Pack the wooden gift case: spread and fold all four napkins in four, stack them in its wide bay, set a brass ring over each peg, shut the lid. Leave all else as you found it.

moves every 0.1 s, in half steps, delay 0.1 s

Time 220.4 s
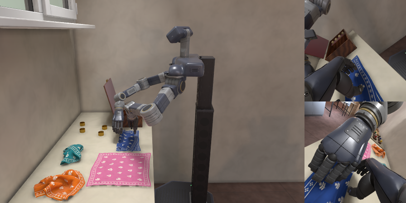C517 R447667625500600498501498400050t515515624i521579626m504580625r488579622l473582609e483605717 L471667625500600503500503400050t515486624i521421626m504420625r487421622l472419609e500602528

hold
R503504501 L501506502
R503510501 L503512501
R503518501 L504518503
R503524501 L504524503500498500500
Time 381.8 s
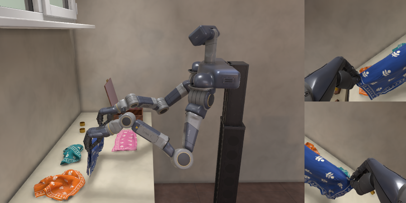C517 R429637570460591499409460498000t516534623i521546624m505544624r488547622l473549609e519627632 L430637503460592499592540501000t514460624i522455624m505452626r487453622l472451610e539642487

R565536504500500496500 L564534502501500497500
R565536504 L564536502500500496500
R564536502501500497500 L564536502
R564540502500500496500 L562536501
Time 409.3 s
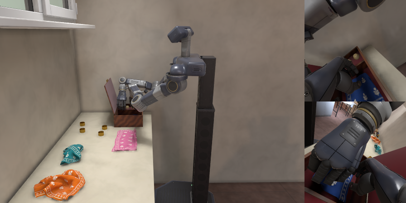C517 R441656720500600499502499400022t515528624i521565625m504566626r488566622l472567609e511618745 L466656723500600501502501400022t515472624i521435625m504435626r488434622l473432609e480616621

R505450484 L505450484
R503470489 L503468489
R502488495
hold
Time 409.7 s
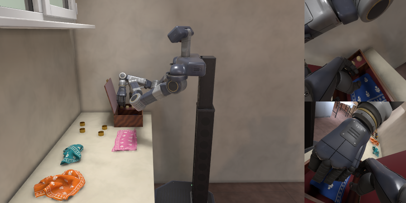C517 R442649718500600499502499400022t515528624i521565625m504566626r488566622l472567609e510617745 L466649721500600501502501400022t515472624i521435625m504435626r488434622l473432609e479614620

hold
hold
L503498496
R503496489t500491500i500508500m500508500r500508500l500509500 L503496489t500508500i500491500m500492500r500492500l500492500
R504490478t500486500i500514500m500514500r500511500l500513500 L504490478t500514500i500486500m500486500r500489500l500487500
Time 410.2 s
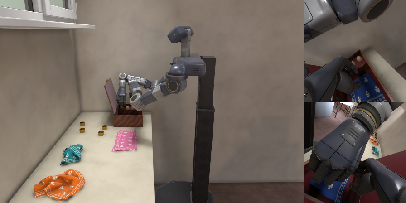C517 R442649718500600499502499400022t515528624i521565625m504566626r488566622l472568609e510617745 L467649721500600501502501400022t515472624i521435625m504435626r488434622l473432609e478614619

R502484461r500512500 L503484460r500489500l500488500e489504467
R503478442r500508500l500507500 L503478442r500492500
R503476426 L505478425
R504480414e484506483 L506480413
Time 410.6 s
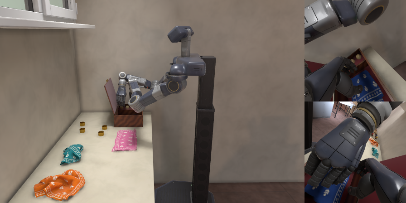C517 R442645709500600499502499400049t515515624i521579625m504579626r487579622l472581609e509618742 L467646711500600501502501400049t515485625i521421625m504421626r488421622l473419610e477617609

R505488404e482506478 L504486405
R504496402e480510472 L504496402
R504502402e479510468 L504504402
R505506404e479510468 L504508401
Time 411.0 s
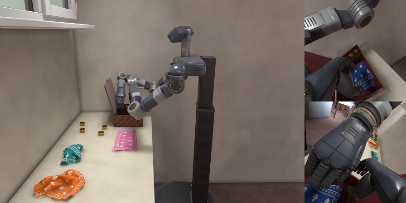C517 R442644688500600499502499400050t515514624i521579625m504580626r487580622l472582609e505620737 L468644691500600502502502400050t515486624i521421625m504421626r488420622l473419610e479625592

R505510404e478508464 L504510401
R503512403e477508462 L504512402
R503514403e477504460 L504514402
R504516405 L503516403
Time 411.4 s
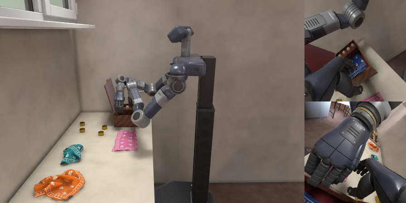C517 R443646665500600499502499400050t515514624i521579625m504580626r487580622l472582609e500622729 L468646667500600502502502400050t515486624i521421625m504421626r488420622l473419610e488632576

R505518407 L504520405e558528439
R503524408 L505526407e564528445
R504530410498498501500 L504532410e574530456
R504538414 L503538412499498498500e580530466
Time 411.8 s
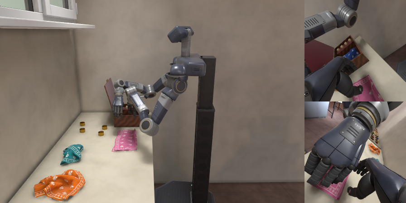C517 R444652644501600499503499400050t515514624i521579625m504580626r487580622l472582609e495622719 L469652647500600502502502400050t515486624i521421625m504421626r488420622l473419610e504639564

R504544418 L502546415
R503552421501498502500 L502554419
R503556433 L503558433
R503558451 L502558449498498501500
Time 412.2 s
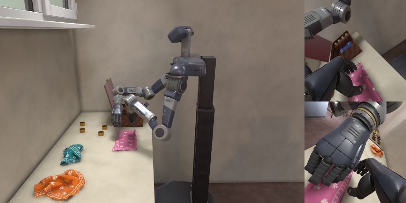C517 R444662629500600500504500400050t515514624i521579625m504580626r487580622l472582609e493624708 L469662631500600502503502400050t515486624i521421625m504421626r488420622l473419610e523646562

R502552470 L502552465
R501540481498500501500 L502540478
R502524490 L501526488
R503510496
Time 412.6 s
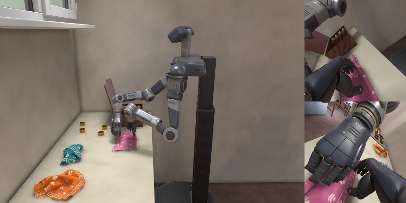C517 R444672622500600499504499400050t515514624i521579625m504580626r487580622l472582609e494626703 L469672624500600502504502400050t515486624i521421625m504421626r488420622l473419610e531648566

hold
hold
hold
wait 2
R503500505 L503500501
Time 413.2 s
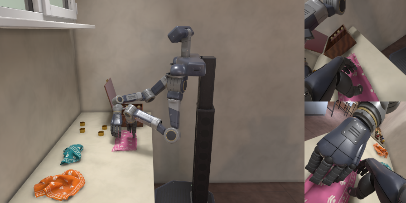C517 R444673622500600499504499400050t515514624i521579625m504580626r487580622l472582609e494626703 L469673624500600501504501400050t515486624i521421625m504421626r488420622l473419610e531648566

hold
hold
hold
R503502501 L503502501
R503508501 L504508503e500498496
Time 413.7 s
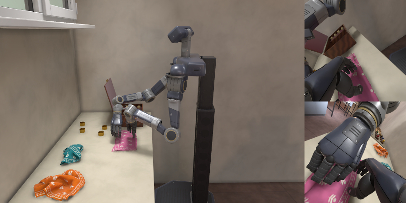C517 R444673623500600499504499400050t515514624i521579625m504580626r487580622l472582609e494626703 L469673624500600501504501400050t515486624i521421625m504421626r488420622l473419610e531648566

R502514504 L503514505
R503518505 L500520504
R502522504 L502524504
R502526504e502500499 L502526504
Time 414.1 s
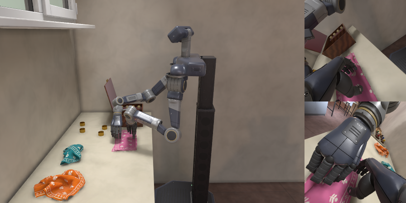C517 R444677623500600499504499400050t515514624i521579625m504580626r487580622l472582609e495628703 L469677624500600501504501400050t515486624i521421625m504421626r488420622l473419610e533649567

R503526501 L502524504
R501522502 L503522501
R503516501 L503516501
R503510501 L503510501
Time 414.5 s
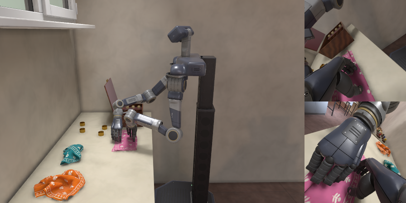C517 R444682623500600499504499400050t515514624i521579625m504580626r487580622l472582609e496628702 L469682625500600501504501400050t515486624i521421625m504421626r488420622l473419610e535649569

L503506501
L502506499t501499500
hold
Lm500499500
Rt500505500i500496500m500496500r500496500l501497500 Lt501495500i500504500m500504500r500505500l500502500
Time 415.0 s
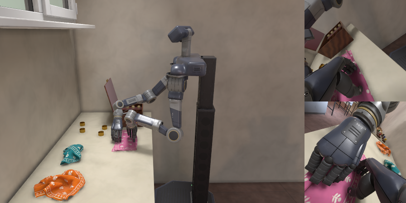C517 R444682623500600499504499400050t515514624i521579625m504579625r487580622l472582609e496628702 L469682625499600501504501400051t514486624i521421625m504421625r488420622l473419610e535649569

Rt500506500i500495500m500495500r500495500l501496500 Li500505500m500505500l500503500
Ri500495500m500495500r500495500 Lr500505500
Ri500495500m500495500r500495500l500496500 Lt501495500i500505500m500505500r500506500l500503500
Rt500505500i500495500m500495500r500495500l500496500 Li500505500m500505500r500506500l500503500
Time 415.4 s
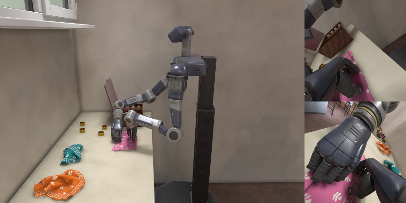C517 R444682623500600499504499400042t515516624i521574625m504574625r487574622l473577609e495628702 L469682625499600501504501400045t514486624i521426625m504426625r488426622l473422610e535649568

Ri500495500m500495500r500495500 Lt501495500m500505500r500506500l500503500
Rt500505500i500495500m500495500r500495500l500496500 Lt501499500i500505500m500505500r500506500l500503500
Rt500506500i500495500m500495500r500494500l500496500 Li500505500m500505500r500506500l500503500
Ri500495500m500495500r500495500l500496500 Lm500505500r500506500l500503500
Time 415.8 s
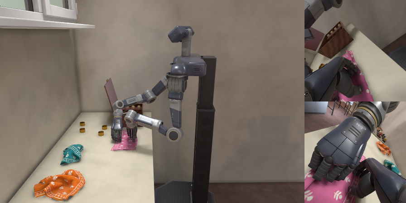C517 R444682623500600499504499400035t515518625i521567625m504568625r488568622l473572609e495628702 L469682625499600501504501400040t514486624i521432625m504431625r488434622l473426610e535649568

Rt500506500i500495500m500495500r500494500l500496500 Li500505500m500505500r500506500l500504500
Rt500507500i500495500m500495500r500494500l500495500 Li500505500m500505500r500506500l500504500
Rt500508500i500494500m500495500r500494500l500495500 Li500505500m500505500r500506500l500504500
Rt500504499i500494500m500495500r500494500l500495500 Li500505500m500505500r500506499l500505500
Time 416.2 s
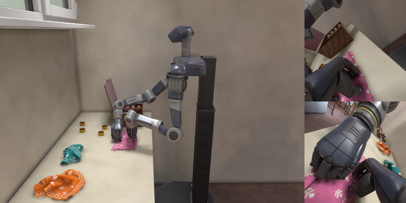C517 R444682623500600499504499400027t515520625i521562626m504562625r487561622l473567609e495628702 L469682625500600501504501400035t514487624i521436626m504437625r488441622l473430610e535649569

Ri500494500m500495500r500494500l500494500 Li500506500m500505500r500506499l500505500
Ri500494500m500495500r500494500l500494500 Li500506500m500505500r500506500l500506500
Ri500493500m500495500r500494500l500494500 Li500506500m500506500r500505500l500506500
Ri500493499m500495500r500494500l500494500 Li500507500m500506500r500505500l500506500
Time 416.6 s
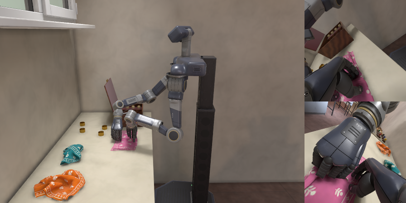C517 R444682623500600499504499400017t515523624i521556627m504556626r487553622l472559610e495628702 L469682625500600502504502400028t514486624i521443626m504444626r487449622l472438610e535649569

Ri500492499m500495500r500494500l500494500 Li500507500m500506500r500505500l500506500
Ri500492498m500494500l500494500 Li500508499m500506500l500506500
Rm500495500l500494500 Li500508498m500506499l500506500
Rm500495500l500495500 Lt501493500i500504499m500501500l500508499
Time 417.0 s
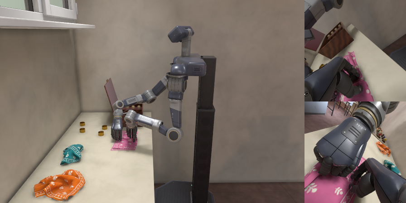C517 R444682623500600498504498400011t515523624i521549625m504550625r487548622l472553610e496628702 L469682625500600502504502400020t514485624i521450625m504450625r487453622l472444610e535649569

Rt501517497i499493497m500497498 Lt502477497i499509497m500504498
Rt503532490i498486493m501493496 Lt503463490i498516493m501508496
Rt505543482i497480489m501490494 Lt505455483i497521489m501512494
Lt505464484m501511495
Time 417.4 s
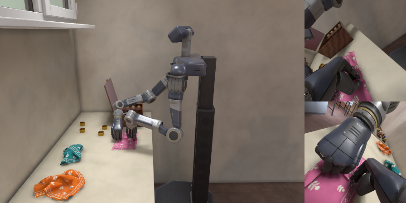C517 R444682623500600499504499400000t515532623i521546624m505546624r487547622l472549610e496628702 L469683625500600501504501400000t515470623i520456623m505454624r487453622l472450609e535649569

Rm500491495 Li498518490
Rt504536482m499490495
Rt504537482m499489495 Lt505463483
hold
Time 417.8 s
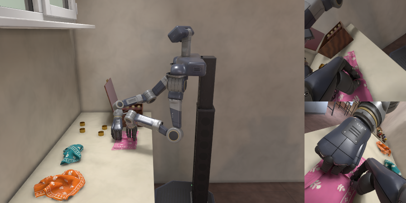C517 R444682623500600499504499400000t516533623i521546624m505546624r487547622l472549610e496628702 L469682625500600501504501400000t515469623i521455624m505454625r487453622l472450609e535649569

Rt504538481
hold
Rt504538481
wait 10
R501494502 L501496502
R500484500 L501484502
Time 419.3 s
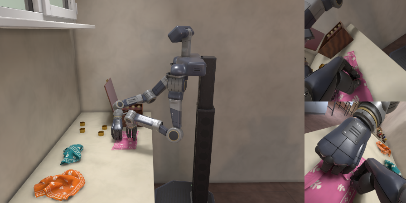C517 R444682623500600499504499400000t517535623i521548625m504545624r487547622l472549610e496628702 L469682625500600501504501400000t515468623i521455624m505454625r487453622l472450609e535649568

R501468497 L501468502
R503456496 L505456504
R504446498 L506446506m500510494
R502440499 L503440505
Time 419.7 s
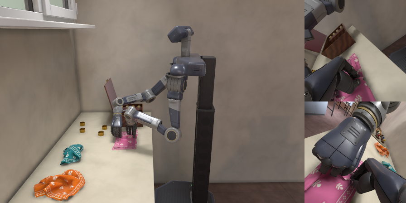C517 R444674622500600499504499400000t517536623i521548625m504544624r487547622l472549610e494626703 L469673625500600501504501400000t515467623i521454624m505454625r487453622l472450609e531648566

R501438502 L501438506500502500500
R502438504500502500500 L502440508
R501438506e484478513 L502440508t505465483
R500438509e482474512 L501440511500502500500
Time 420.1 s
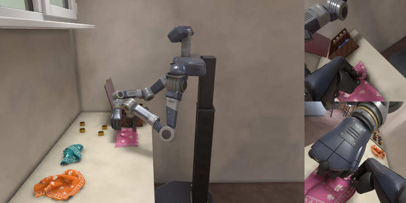C517 R444660623500600499503499400000t517536623i521548625m504544624r487547622l472549610e491622705 L469660627500600501503501400000t515467623i521454624m505455625r487453622l472450609e522645561

R501438511500502500500 L502440512
R500440513 L501440515
R501444520 L501442522
R501446527 L500446530
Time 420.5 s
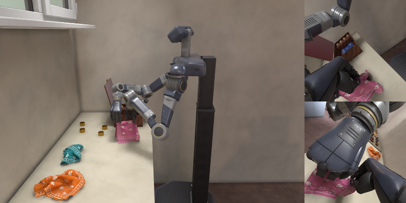C517 R444647626500600499502499400000t517536623i521548625m504544624r487547622l472549610e488618708 L469647630500600501502501400000t515467623i521454624m505455625r487453622l472450609e510639558

R500452538 L499454537e439468501
R499458544 L500460543
R499466544 L499468546
R499474541 L499474541
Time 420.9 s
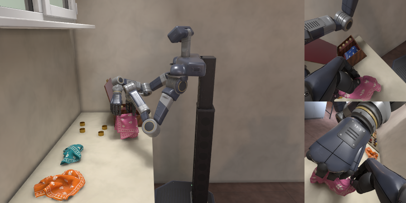C517 R443638634500600499502499400000t517536623i521548625m504544624r487547622l472549610e488616713 L468638639500600501502501400000t515467623i521454624m505455624r487453622l472450609e497633560

R499482532 L501482531
R502488521 L502488521
R503492510 L501494511
hold
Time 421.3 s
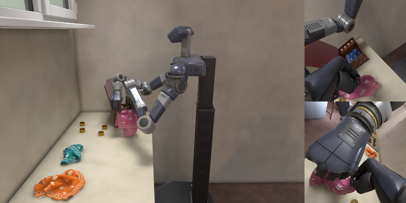C517 R443635639500600499502499400000t517536623i521548625m504544624r487547622l472549610e489615716 L468635644500600501502501400000t515467623i521454624m505455624r487453622l472450609e492630562

R502500499
hold
L503498501
hold
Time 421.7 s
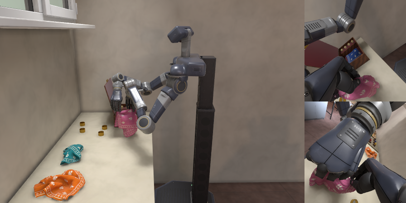C517 R443635639500600499502499400000t517536623i521548625m504544624r487547622l472549610e489615716 L468635644500600501503501400000t515467623i521454624m505455624r487453622l472450609e492630562

hold
hold
hold
hold
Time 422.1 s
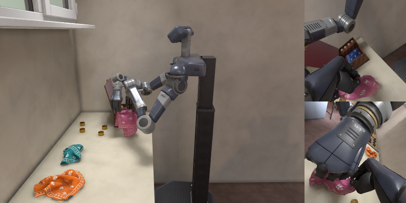C517 R443635639500600499502499400000t517536623i521548625m504544624r487547622l472549610e489615715 L468635644500600501502501400000t515467623i521454624m505455625r487453622l472450609e492630562

R503500501
hold
hold
hold
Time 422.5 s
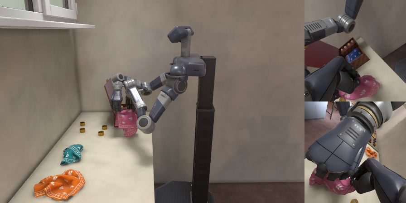C517 R443635639500600499502499400000t517536623i521548625m504544624r487547622l472549610e489615716 L468635644500600501502501400000t515467623i521454624m505455625r487453622l472450609e492630562

hold
hold
hold
R502500508 L502500508
R501502520e503498514 L501502520
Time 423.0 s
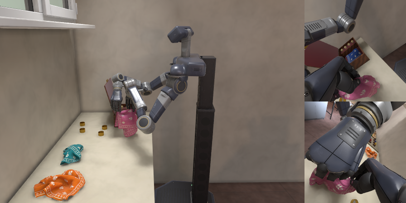C517 R443635639500600499502499400000t517536623i521548625m504544624r487547622l472549610e489615716 L468635644500600501502501400000t515467623i521454624m505455625r487453622l472450609e492630563

R502502533 L501504531
R500504543 L502504542
R502506551 L501506549
R502506555 L501506556
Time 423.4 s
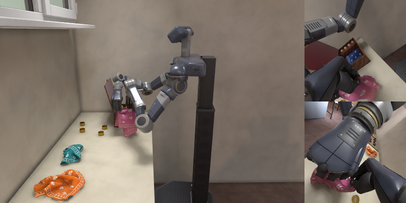C517 R443637647500600499502499400000t517536623i521548625m504544624r487547622l472549610e492617721 L468636652500600501502501400000t515467623i521453624m505455625r487453622l472450609e488629568

R502506558 L502506558
R502506558 L502506558
R502506558 L501506556e477484533
R502506558 L501506556
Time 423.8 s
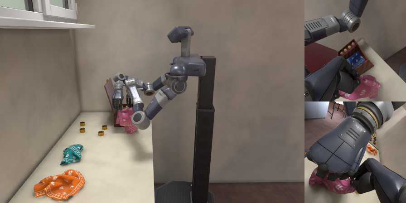C517 R442638660500600499502499400000t517536623i521548625m504544624r487547622l472549610e496619727 L467638664500600501502501400000t515467623i521453624m505455624r487453622l472450609e483627576

R502506558 L502506558
R501506556e516498526 L502506558
R501506556e516496526 L502508555
R501508556 L502510555
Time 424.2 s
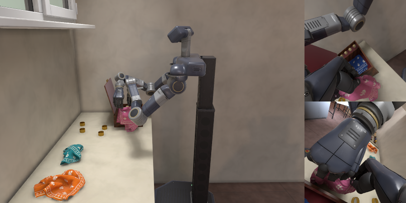C517 R442640672500600499502499400000t517536623i521548625m504544624r487547622l472549610e501619733 L467640677500600501502501400000t515467623i521453624m505455624r487453622l472450609e479624585

R501514556 L502512555
R500516555 L501516554
R501520552 L501522552
R502526551 L501526549
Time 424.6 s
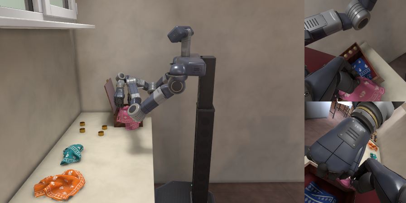C517 R442644686500600499502499400000t517536623i521548625m504544624r487547622l472549610e505620736 L467644691500600501502501400000t515467623i521453624m505455625r487453622l472450609e477622594

R501528549 L500528547
R500528547 L500528547
R500528547 L500528547
R501530549 L503528548
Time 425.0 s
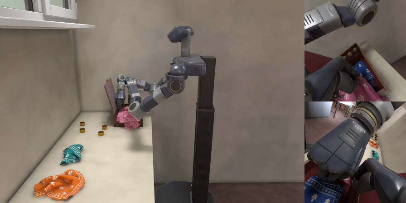C517 R441650698500600499502499400000t517536623i521549625m504543624r487547622l472549610e508622738 L466650702500600501502501400000t515467623i521453624m505455625r487453622l472450609e478621602

R503530548e510496515 L503528548e500490538
R502530546 L500528547
R500530547 L499530546
R501530545 L501532545
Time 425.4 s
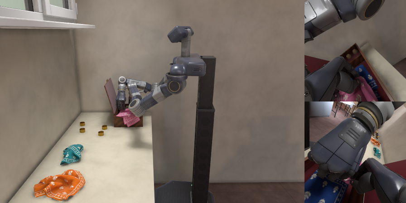C517 R441656707500600499502499400000t517536623i521549625m504543624r487547622l472549610e511622741 L466656712500600501502501400000t515466623i521453624m505455625r487453622l472450609e479619611

R500532543 L502534542
R501536540 L501534540
R503536535 L502534533
R503532526 L503532526
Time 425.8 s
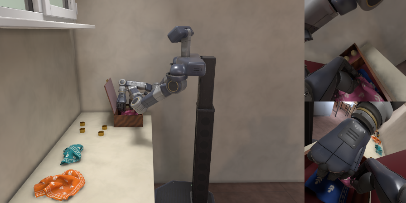C517 R441664717500600499502499400000t517536623i521549625m504543624r487547622l472549610e512622742 L466664721500600501502501400000t515466623i521453624m505455624r487453622l472450609e482618620

R501526515 L502526517
R500518509 L502518508
R502508504 L501508502
R502500499 L502502499
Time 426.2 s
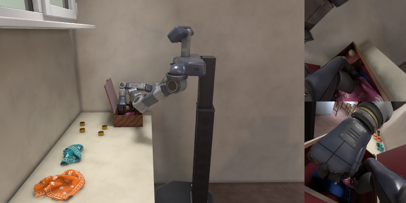C517 R441670721500600499502499400000t517536623i521549625m504543624r487547622l472549610e512623742 L466670725500600501502501400000t515466623i521453624m505455624r487453622l472450609e483619623

hold
hold
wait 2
R502496495
hold
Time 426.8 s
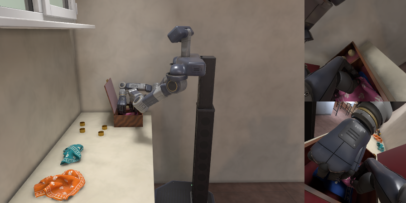C517 R441670721500600499502499400000t517536623i521549625m504543624r487547622l472549610e512623742 L466670725500600501502501400000t515466623i521453624m505455624r487453622l472450609e483619623

L503496496
hold
hold
L501500497
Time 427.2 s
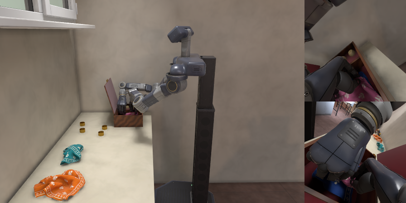C517 R441669720500600499502499400000t517536623i521549625m504543624r487547622l472549610e512623741 L466670725500600501502501400000t515466623i521453624m505455624r487453622l472450609e483619623

R503492496 L502494495
R501482493 L502482492
R502466487 L502466487
R503450480 L503450480
R502436474e491482509 L501436472e477484478
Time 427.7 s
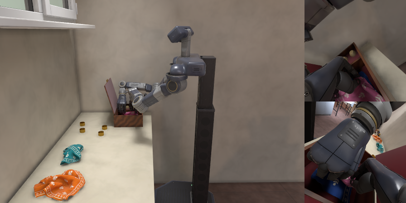C517 R441664719500600499502499400000t517536623i521549625m504543624r487547622l472549610e512622742 L466665723500600501502501400000t515466623i521453624m505455624r487453622l472450609e481618620

R501426468 L503426467e475480475
R502422465 L503422464e476480477
R503422460 L503420462
R502422458 L502422458
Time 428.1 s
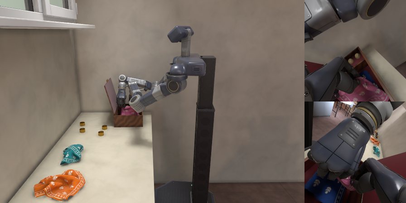C517 R441649712500600499502499400000t517536623i521549625m504543624r487547622l472549610e509618743 L466649716499600501503501400000t515466623i521453624m505455624r487453622l472450609e476614614

R501422456 L503424455
R502426453 L502426453
R503426451e471468497 L501426452
R503430446e473456505 L504428448
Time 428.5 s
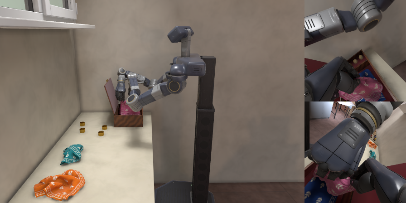C517 R441632703500600499502499400000t517536623i521549625m504543624r487547622l472549610e504612743 L466632707499600502503502400000t515466623i521453624m505455624r487453622l472450609e473611608

R503434442e474456503 L504434444
R504444435e469466489 L504444435
R503458426 L502456424
R503470417 L503470417e494502442
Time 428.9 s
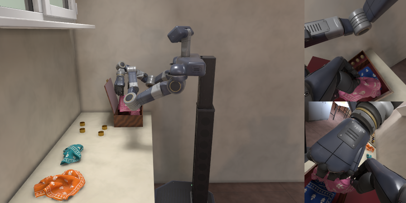C517 R442619690500600499502499400000t517536623i521549625m504543624r487547622l472549610e498605741 L467619694499600502503502400000t515466623i521453624m505455624r487453622l472450609e470609600

R502476415 L504478414e497506440
R504482414 L504482414e504510439
R503488412 L504486414
R503496412499500498500 L504492414
